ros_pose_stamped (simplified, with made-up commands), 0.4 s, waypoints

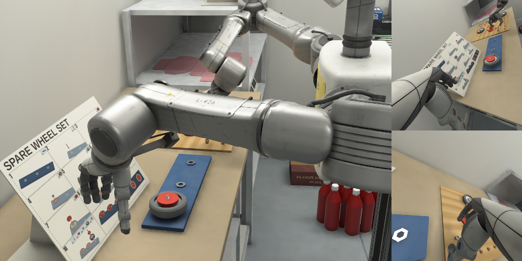R 475 -257 92, 1 -1 -100, 83 -55 2, 38, tips 13 13 128, 16 88 129, 7 47 80, -11 44 71. L 501 443 231, 0 0 -100, -71 70 -1, 104, tips 9 10 133, 25 -112 135, 6 -113 135, -11 -113 131. Base. Camera 190 1121 708, 20 -89 -41, -98 -20 -4
right_pose: {position: {x: 0.4745, y: -0.2566, z: 0.0920}, orientation: {x: 0.881, y: 0.474, z: 0.005, w: 0.007}}
right_gripper: {position: 0.0385}
right_thumb: {thumb_x: 0.0129, thumb_y: 0.0131, thumb_z: 0.1284}
right_index: {index_x: 0.0161, index_y: 0.0883, index_z: 0.1291}
right_middle: {middle_x: 0.0069, middle_y: 0.0471, middle_z: 0.0797}
right_ring: {ring_x: -0.0106, ring_y: 0.0436, ring_z: 0.0713}
left_pose: {position: {x: 0.5007, y: 0.4432, z: 0.2311}, orientation: {x: -0.385, y: 0.923, z: -0.003, w: 0.001}}
left_gripper: {position: 0.1037}
left_thumb: {thumb_x: 0.0088, thumb_y: 0.0100, thumb_z: 0.1331}
left_index: {index_x: 0.0249, index_y: -0.1125, index_z: 0.1348}
left_middle: {middle_x: 0.0065, middle_y: -0.1126, middle_z: 0.1353}
left_ring: {ring_x: -0.0113, ring_y: -0.1132, ring_z: 0.1313}
base: {forward: 0.0000, left: 0.0000, turn_left: 0.000}

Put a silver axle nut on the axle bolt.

right_pose: {position: {x: 0.4719, y: -0.3065, z: 0.0650}, orientation: {x: 0.883, y: 0.470, z: 0.003, w: 0.008}}
right_gripper: {position: 0.0382}
right_thumb: {thumb_x: 0.0133, thumb_y: 0.0135, thumb_z: 0.1282}
right_index: {index_x: 0.0161, index_y: 0.0880, index_z: 0.1291}
right_middle: {middle_x: 0.0069, middle_y: 0.0473, middle_z: 0.0786}
right_ring: {ring_x: -0.0106, ring_y: 0.0437, ring_z: 0.0707}
left_pose: {position: {x: 0.5010, y: 0.4429, z: 0.2308}, orientation: {x: -0.385, y: 0.923, z: -0.002, w: 0.001}}
base: {forward: 0.0002, left: 0.0006, turn_left: 0.000}
